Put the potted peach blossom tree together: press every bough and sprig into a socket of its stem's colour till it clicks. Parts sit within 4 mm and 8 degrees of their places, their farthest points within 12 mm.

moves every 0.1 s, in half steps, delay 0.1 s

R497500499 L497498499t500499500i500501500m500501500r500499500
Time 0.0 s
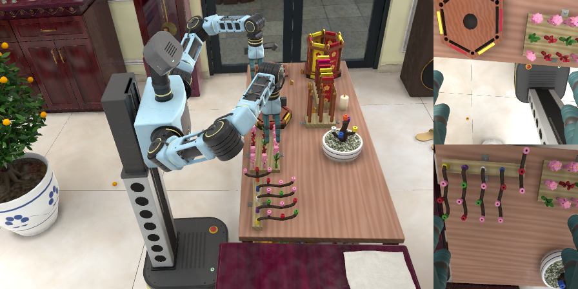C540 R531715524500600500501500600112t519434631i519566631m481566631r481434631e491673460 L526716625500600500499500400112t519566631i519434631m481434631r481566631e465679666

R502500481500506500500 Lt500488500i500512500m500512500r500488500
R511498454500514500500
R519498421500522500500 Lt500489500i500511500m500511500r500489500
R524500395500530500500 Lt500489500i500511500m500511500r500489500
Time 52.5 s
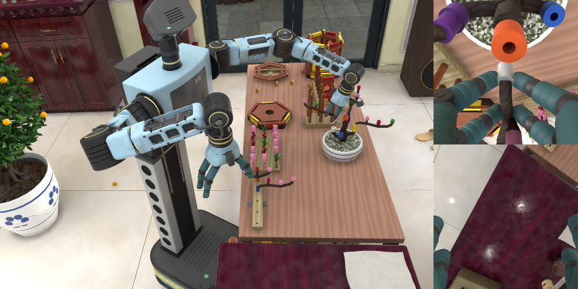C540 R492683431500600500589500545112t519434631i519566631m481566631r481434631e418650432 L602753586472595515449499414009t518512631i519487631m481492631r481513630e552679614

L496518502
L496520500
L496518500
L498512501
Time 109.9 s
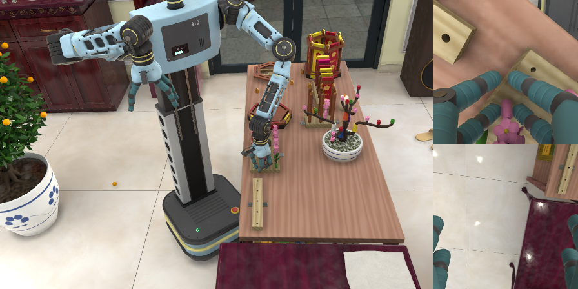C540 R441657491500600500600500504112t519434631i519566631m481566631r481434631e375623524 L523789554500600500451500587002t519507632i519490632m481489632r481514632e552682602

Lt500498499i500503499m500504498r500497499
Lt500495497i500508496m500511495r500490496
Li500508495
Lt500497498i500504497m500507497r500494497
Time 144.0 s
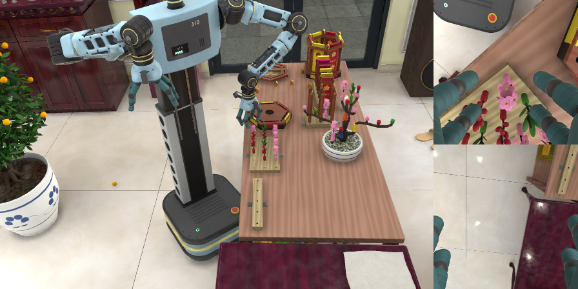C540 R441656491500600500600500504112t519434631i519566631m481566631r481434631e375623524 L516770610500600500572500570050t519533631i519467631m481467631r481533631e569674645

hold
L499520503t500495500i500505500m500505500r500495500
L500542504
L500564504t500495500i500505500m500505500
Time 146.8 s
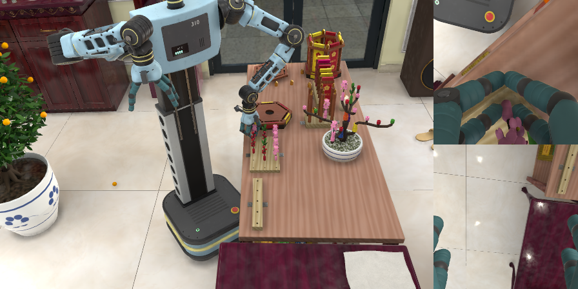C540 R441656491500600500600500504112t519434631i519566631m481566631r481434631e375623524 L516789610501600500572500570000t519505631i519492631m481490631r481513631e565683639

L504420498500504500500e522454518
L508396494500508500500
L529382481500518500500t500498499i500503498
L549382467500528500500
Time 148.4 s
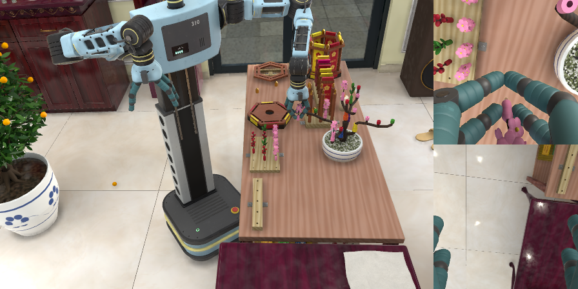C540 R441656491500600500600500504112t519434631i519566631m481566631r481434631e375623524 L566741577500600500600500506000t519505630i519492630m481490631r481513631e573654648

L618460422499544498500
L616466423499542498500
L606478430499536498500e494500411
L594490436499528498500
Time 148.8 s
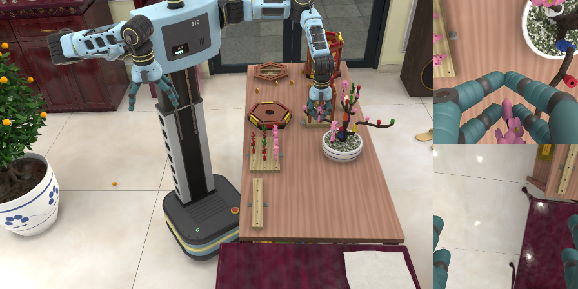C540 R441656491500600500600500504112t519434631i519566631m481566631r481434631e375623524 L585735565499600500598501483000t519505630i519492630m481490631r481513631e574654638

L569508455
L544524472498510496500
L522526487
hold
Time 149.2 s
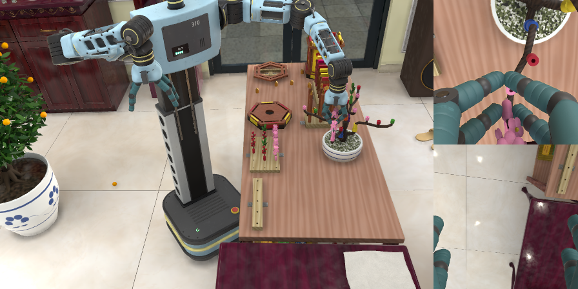C540 R441657491500600500600500504112t519434631i519566631m481566631r481434631e375623524 L596736557499600500596501473000t519505630i519492630m481490631r481513631e572655626

hold
hold
hold
L499508503498500496500
L496514502499500494500
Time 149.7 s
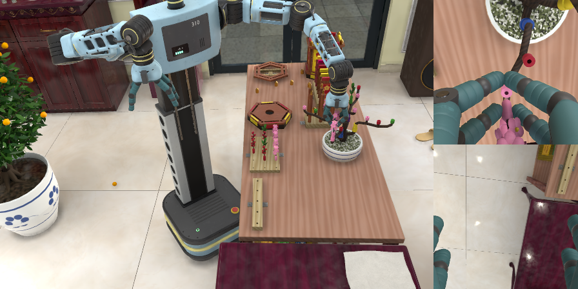C540 R441656491500600500600500504112t519434631i519566631m481566631r481434631e375623524 L597738557500600500596499472000t519505630i519492630m481490631r481513631e572656625

L497520504
L497526504
L499534503
L498540501
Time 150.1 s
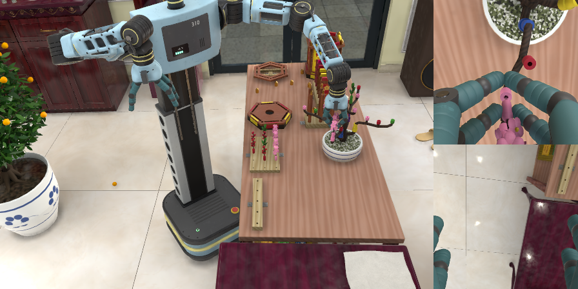C540 R441656491500600500600500504112t519434631i519566631m481566631r481434631e375623524 L597742557503600500596497472000t519505630i519492630m481490631r481513631e571658624

L498530501t500499499
hold
L499512503
L501508502
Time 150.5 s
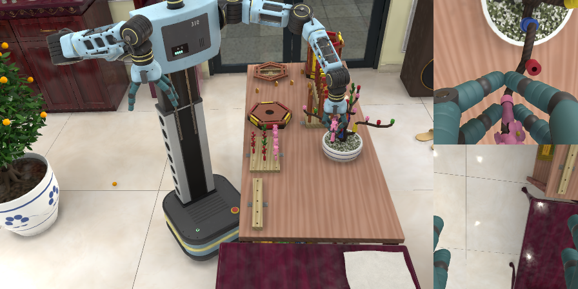C540 R441656491500600500600500504112t519434631i519566631m481566631r481434631e375623524 L597745557503600499596497472000t519505630i519492630m481491631r481514631e571659623

L501498502
L501488502
L499486503
hold
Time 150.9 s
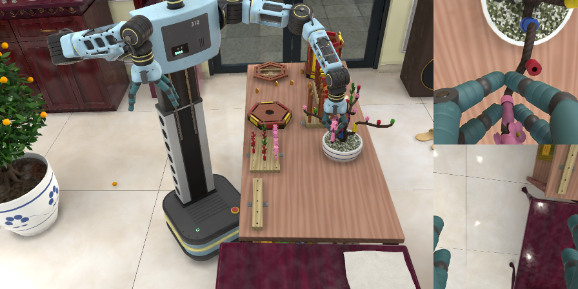C540 R441657491500600500600500504112t519434631i519566631m481566631r481434631e375623524 L597745557503600499596497472000t519505630i519492630m481490631r481514631e571659623

hold
hold
L499494503t500497499i500504499
hold
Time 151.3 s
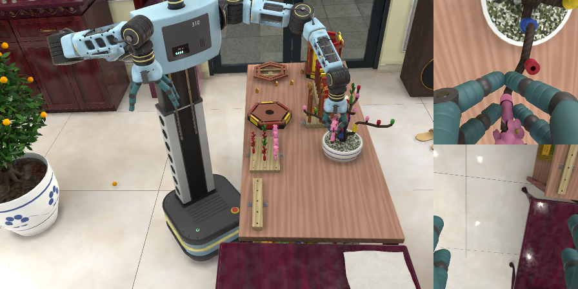C540 R441656491500600500600500504112t519434631i519566631m481566631r481434631e375623524 L597744557503600500596497472000t519505630i519492630m481489632r481514631e571659624

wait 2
Lt500501500i500501499m500504498r500497499
Lt500512502i500490501m500494500r500506500
Lt500519501i500479501m500482500r500516500
Lt500521501i500476501m500479500r500519500
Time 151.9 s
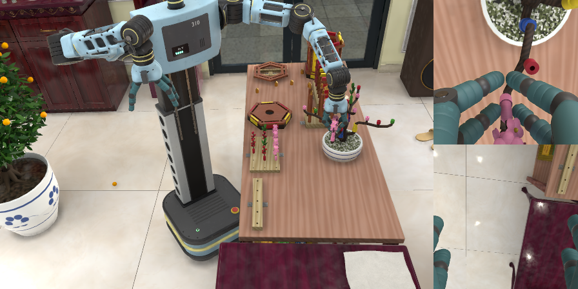C540 R441656491500600500600500504112t519434631i519566631m481566631r481434631e375623524 L597744557503600500596497472006t519511631i519489631m481487632r481515631e571659624

Lt500519499
Lm500490499
hold
Lt500502500
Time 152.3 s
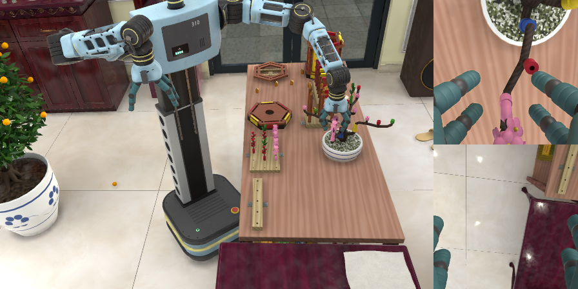C540 R441656491500600500600500504112t519434631i519566631m481566631r481434631e375623524 L597744557503600499596497472049t519533631i519468631m481468631r481533631e571659624

L496486502
L496462502
L499430503e505468515
L499398503e508456516
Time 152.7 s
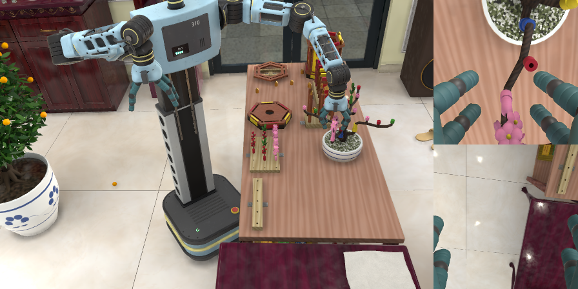C540 R441656491500600500600500504112t519434631i519566631m481566631r481434631e375623524 L597741557503600499596497473050t519533631i519467631m481467631r481533631e571658624

L488384512500494500500
L465386528498484501500
L439414548499472503500
L415458566499464503500
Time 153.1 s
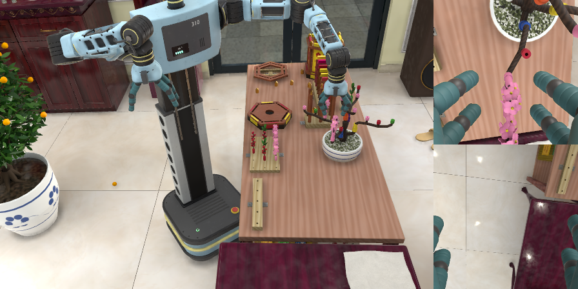C540 R441657491500600500600500504112t519434631i519566631m481566631r481434631e375623524 L594723559504600499597496477050t519533631i519467631m481467631r481533631e573651630

L399502581501458502500
L390534585501456502500
L388552586500454504500
L390564585500454504500
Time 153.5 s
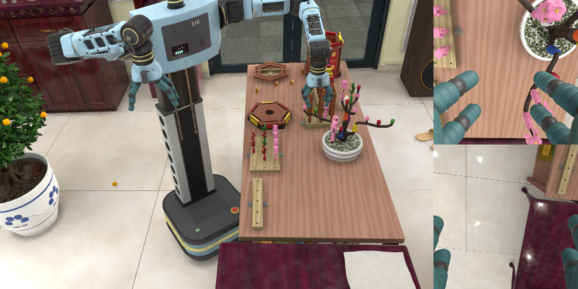C540 R441656491500600500600500504112t519434631i519566631m481566631r481434631e375623524 L579723571504600499600496499050t519533631i519467631m481467631r481533631e574649644

L391570582500452504500e493516555
L393574581500452504500e493514544
L395576581500454504500
L395578581500454504500
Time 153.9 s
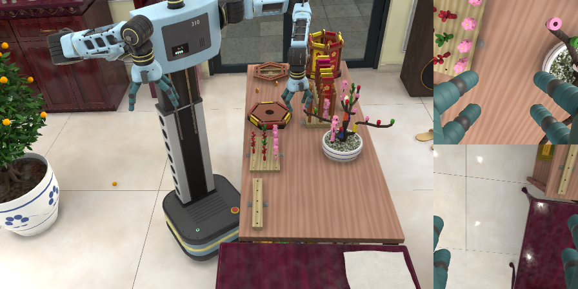C540 R441656491500600500600500504112t519434631i519566631m481566631r481434631e375623524 L560736585503600499596498529050t519533631i519467631m481467631r481533631e572653655

L397580580500454504500
L398582579500454504500
L402584577499454503500
L405586573499456503500
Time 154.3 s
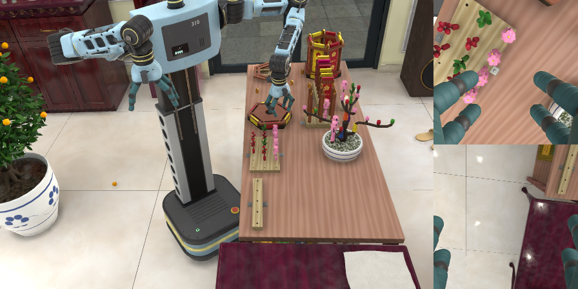C540 R441656491500600500600500504112t519434631i519566631m481566631r481434631e375623524 L546748596501600500587499549050t519533631i519467631m481467631r481533631e571656658

L413584567501460502500
L424580558501468502500
L442570544501476502500
L460560531
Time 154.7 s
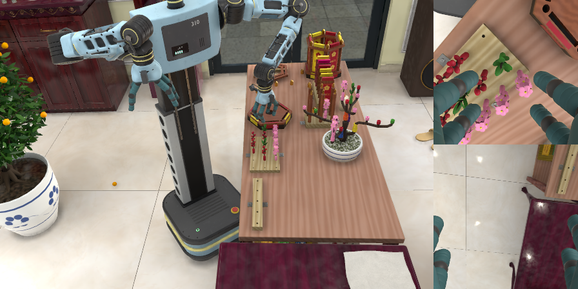C540 R441656491500600500600500504112t519434631i519566631m481566631r481434631e375623524 L531763607501600500574499567050t519533631i519467631m481467631r481533631e571663654

L477544520
hold
hold
hold
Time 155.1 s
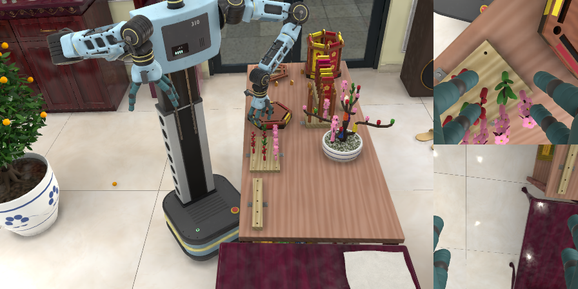C540 R441656491500600500600500504112t519434631i519566631m481566631r481434631e375623524 L528768609500600501572499570050t519533631i519467631m481467631r481533631e571666651

hold
L498522501498500501500t500495500i500505500m500505500r500495500
L498546501
L498570501t500495500i500505500m500505500r500495500
L498582501t500495500i500506500m500505500r500495500
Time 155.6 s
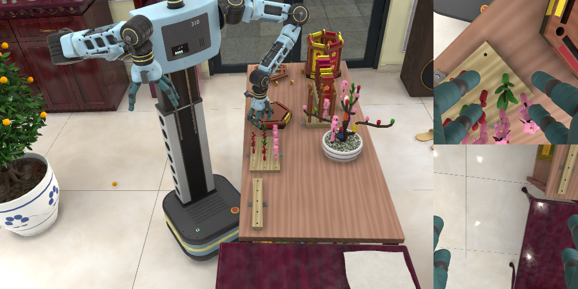C540 R441656491500600500600500504112t519434631i519566631m481566631r481434631e375623524 L528771609500600500572500570044t519530631i519470631m481469631r481530631e571668650

L498582501t500495500i500506500m500505500r500495500
L499572503t500495500i500506500m500505500r500495500
L499554503t500495500i500506500m500505500r500495500
L499538503t500495500i500506500m500505500r500495500
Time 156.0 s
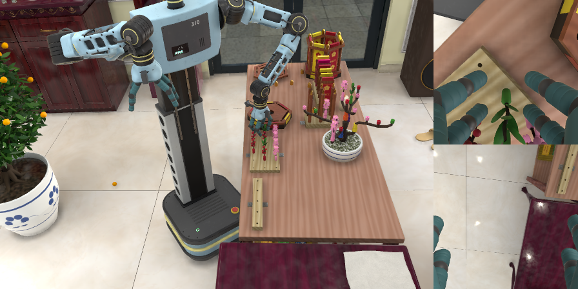C540 R441656491500600500600500504112t519434631i519566631m481566631r481434631e375623524 L528784609500600500572500570032t519524631i519476631m481475631r481525631e569675644

L498522501t500495500i500506500m500505500r500495500
Lt500495500i500506500m500505500r500495500
Lt500495500i500506500m500505500r500495500
Lt500495500i500506500m500505500r500495500
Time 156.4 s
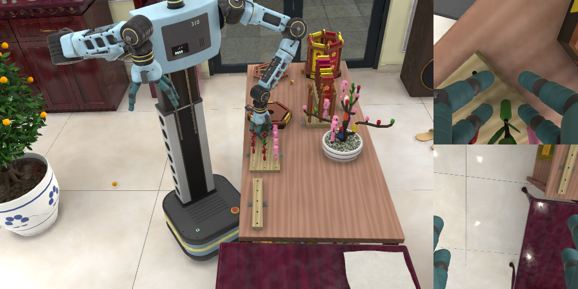C540 R441656491500600500600500504112t519434631i519566631m481566631r481434631e375623524 L528789609500600500572500570020t519518631i519482631m481480631r481520631e568678642

Lt500495500i500506500m500505500r500495500
Lt500495500i500506500m500505500r500495500
Lt500495500i500506500m500505500r500495500
Lt500495500i500506500m500505500r500495500
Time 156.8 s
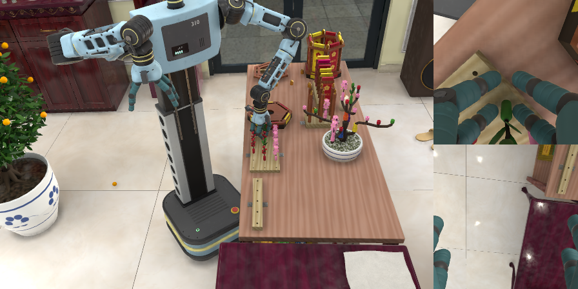C540 R441656491500600500600500504112t519434631i519566631m481566631r481434631e375623524 L528789609500600500572500570007t519512631i519489631m481486631r481514631e568678642

Lt500495500i500505500m500505500r500499500
Lt500495500m500500499
Lt500498499i500504498m500504498r500495498
Lt500495497i500510494m500511495r500488495
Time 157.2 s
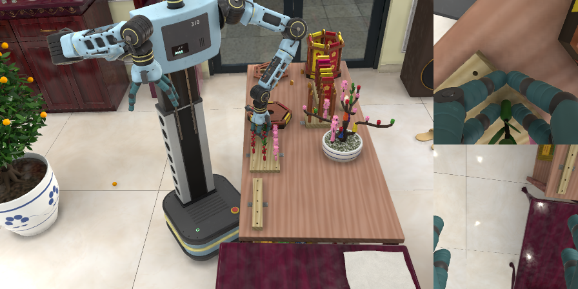C540 R441656491500600500600500504112t519434631i519566631m481566631r481434631e375623524 L528789609500600500572500570000t519507631i519494632m481488632r481513632e568678642

L501488502t500499498i500506497m500506498r500493498
L501466502r500494498
L507436501500504500500t500498499i500504498
L516408501500510500500
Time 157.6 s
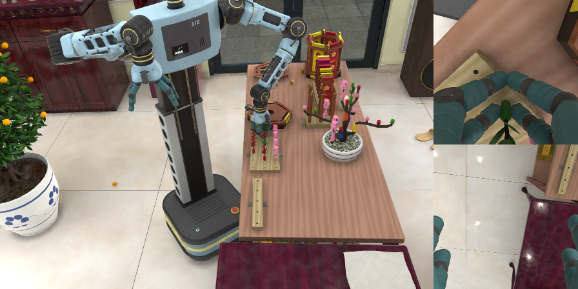C540 R441656491500600500600500504112t519434631i519566631m481566631r481434631e375623524 L528788609500600500572500569000t519508630i519495631m481489631r481512631e568677643

L530390498500520500500
L549382496500530500500
L568382493500536500500
L581384492500540500500
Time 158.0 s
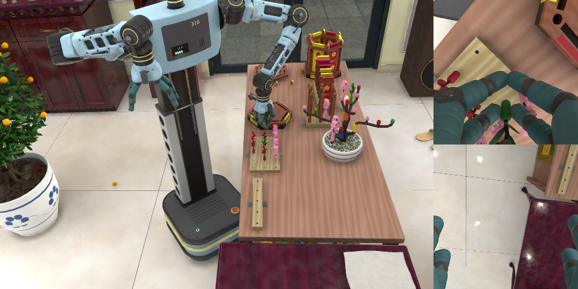C540 R441656491500600500600500504112t519434631i519566631m481566631r481434631e375623524 L534769608500600500579500561000t519508630i519495631m481488631r481512631e571663656

L590390492500540500500
L598396492500540500500
L605402491500540500500t500498499
L608406489500542500500
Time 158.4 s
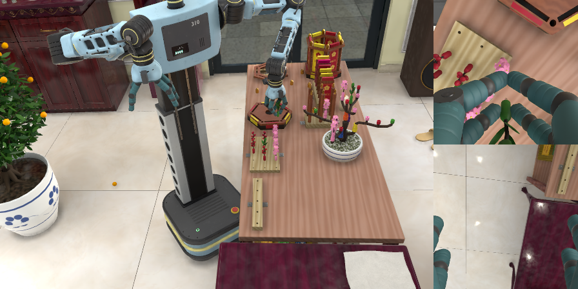C540 R441656491500600500600500504112t519434631i519566631m481566631r481434631e375623524 L547754607500600499589501545000t519508630i519495631m481488631r481512631e568656667

L612412487500542500500i500503498
L618416487500542500500
L621428488502540499500
L625444488501540497500
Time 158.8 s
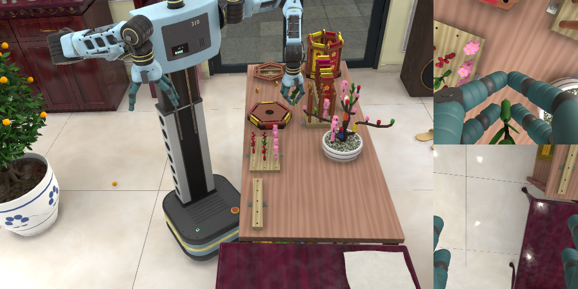C540 R441656491500600500600500504112t519434631i519566631m481566631r481434631e375623524 L565740605499600499597501523000t519508630i519495630m481488631r481512631e565653675

L613474489499534498500
L591510491499528498500
L562538494499518498500
L534548497
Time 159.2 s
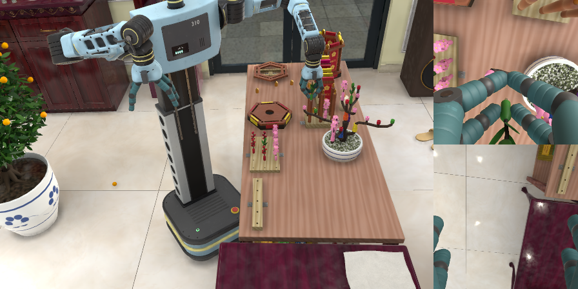C540 R441656491500600500600500504112t519434631i519566631m481566631r481434631e375623524 L583734603499600500600501503000t519508630i519495630m481488631r481512631e566652673

L513542500
L503526501499502498500
hold
hold
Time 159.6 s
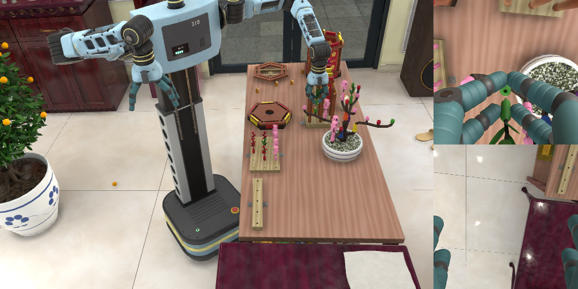C540 R441656491500600500600500504112t519434631i519566631m481566631r481434631e375623524 L588741602499600500600501499000t519508630i519495630m481488631r481512631e568653669

hold
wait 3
L496498502
hold
hold
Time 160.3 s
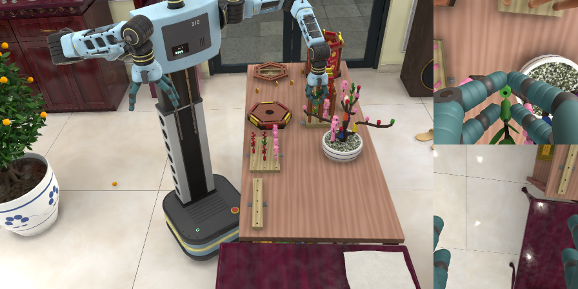C540 R441656491500600500600500504112t519434631i519566631m481566631r481434631e375623524 L588742602500600499600500499000t519508630i519495630m481488631r481512631e568653669

L498498501
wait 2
L498504501
L498512501503500501500
L496518502
L496524502
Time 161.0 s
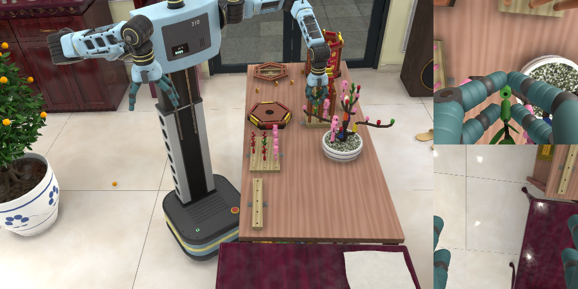C540 R441656491500600500600500504112t519434631i519566631m481566631r481434631e375623524 L588743602500600500600500499000t519508630i519495630m481488631r481512631e568653668

L498532501500500500500
L499538503
L499532503
hold
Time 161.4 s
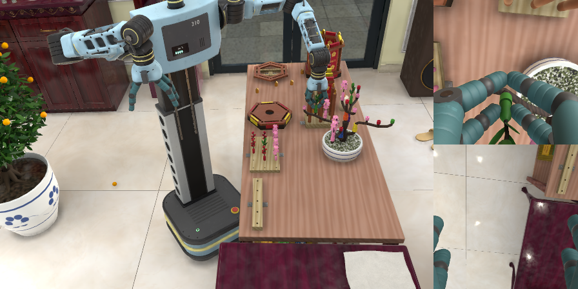C540 R441656491500600500600500504112t519434631i519566631m481566631r481434631e375623524 L587748602499600500600501499000t519508630i519495630m481489631r481512631e569654666

hold
L498506501
L498498501
L499488503
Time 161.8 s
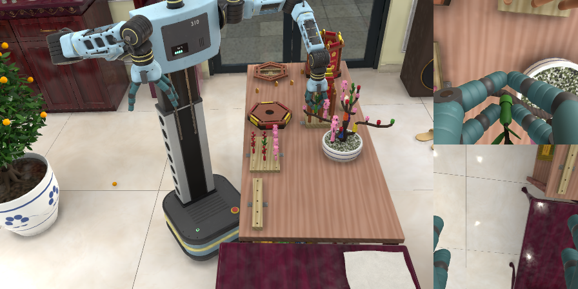C540 R441656491500600500600500504112t519434631i519566631m481566631r481434631e375623524 L587749602500600500600500499000t519508630i519495630m481489631r481512631e569655665

L499488503
hold
L496492502
hold
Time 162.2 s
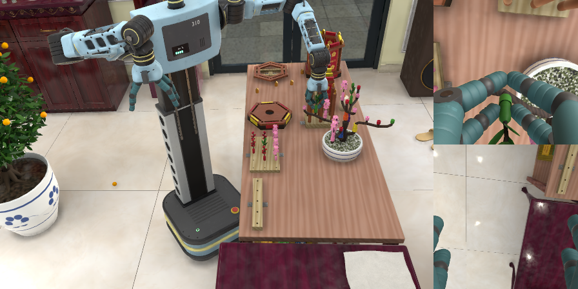C540 R442656491500600500600500504112t519434631i519566631m481566631r481434631e375623524 L588748602499600500600501499000t519508630i519495630m481488631r481512631e569655666

hold
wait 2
Lt500501500i500501499m500504498r500496498
Lt500511501i500489501m500494499r500506499
Lt500518501i500477501m500483500r500517500
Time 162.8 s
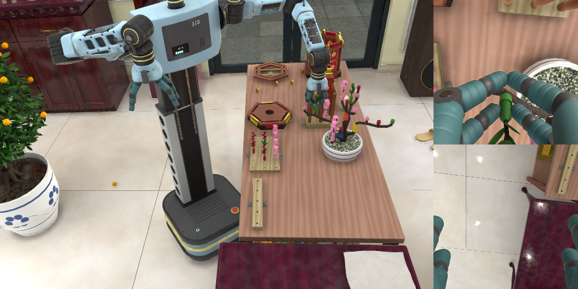C540 R442656491500600500600500504112t519434631i519566631m481566631r481434631e375623524 L588748602499600500600501499000t519509630i519494630m481488631r481512632e569654666

Lt500523501i500473501m500480500r500520500
Li500480500
hold
hold
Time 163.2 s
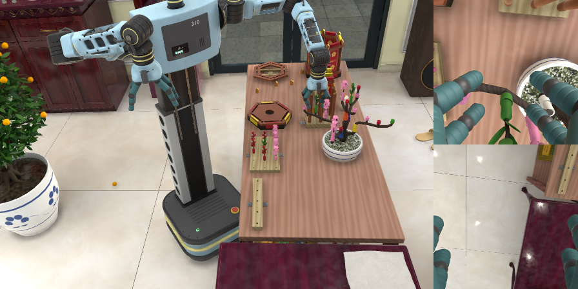C540 R441656491500600500600500504112t519434631i519566631m481566631r481434631e375623524 L587747602499600500600501499046t519531632i519469631m481470631r481531632e569654666

hold
L498486501
L498462501
L498430501
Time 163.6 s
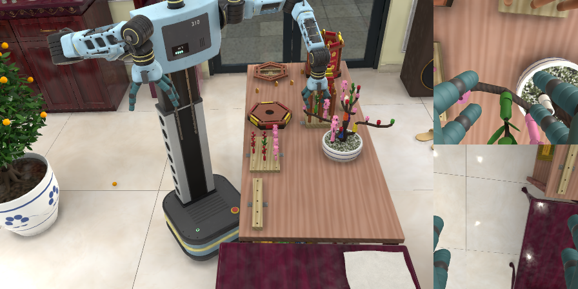C540 R441656491500600500600500504112t519434631i519566631m481566631r481434631e375623524 L587746602499600500600501499050t519533632i519467631m481467631r481533631e569654666

L498400501
L485384501500494500500
L461384501500486500500
L428412499500476500500
